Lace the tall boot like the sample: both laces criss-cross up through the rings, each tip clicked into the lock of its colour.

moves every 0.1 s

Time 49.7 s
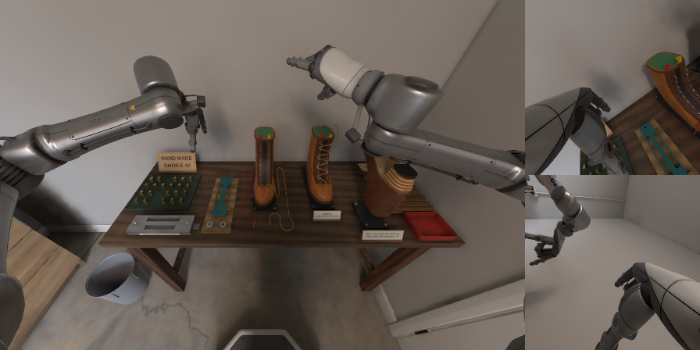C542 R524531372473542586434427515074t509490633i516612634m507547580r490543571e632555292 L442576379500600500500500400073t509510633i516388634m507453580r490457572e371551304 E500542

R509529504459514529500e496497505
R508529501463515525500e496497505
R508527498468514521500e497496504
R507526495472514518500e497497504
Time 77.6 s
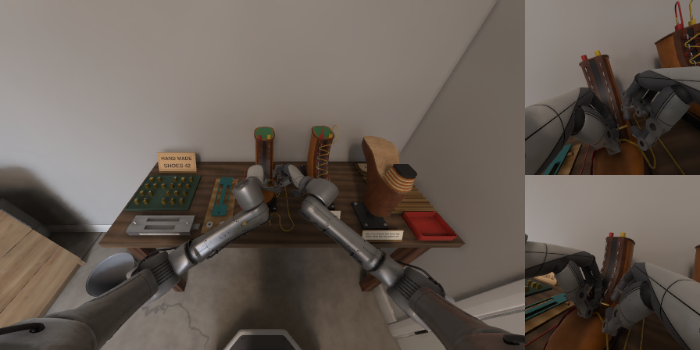C542 R507628382436570533488449585005t517535622i518566624m507547580r489543571e593628276 L499628382530585544515541410000t518458623i519443624m507453570r489455562e422629288 E500542

R491503500509499502500
R493502500503500501500t500502500i500499500
Rt501505500i501495500
hold
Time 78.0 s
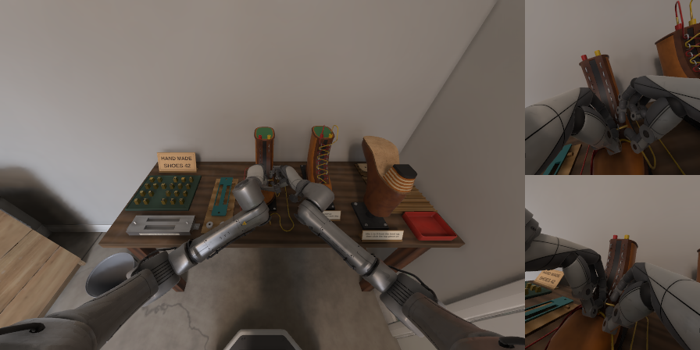C542 R505629383436567537488444582003t517537622i519565624m507547580r489543571e589632274 L500628382530585544515541410000t518458623i519443624m507453570r489455562e423629288 E500542

R499499499t501505500i501495500
Rt501505500i500495500
Rt501505500i500495500
Rt501505500i500495500
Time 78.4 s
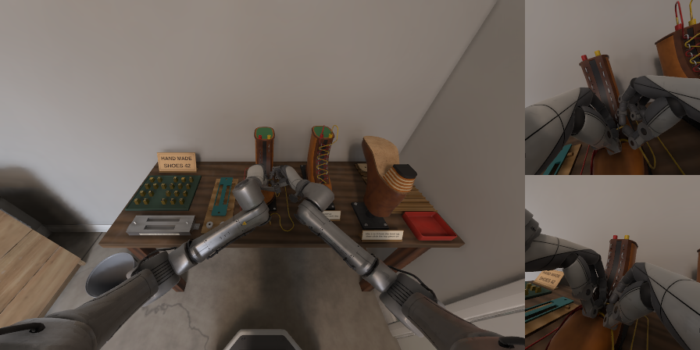C542 R505629383436567537489444582000t518542623i519560624m507547580r489543571e589632274 L500628382530585544515541410000t518458623i519443624m507453570r489455562e422629288 E500542

Rt500503498i500498498
Rt500507497i501493496m500500497r500501498
Rt501511494i502490493r500500497
Rt501511495i502489494m500500496r500500497
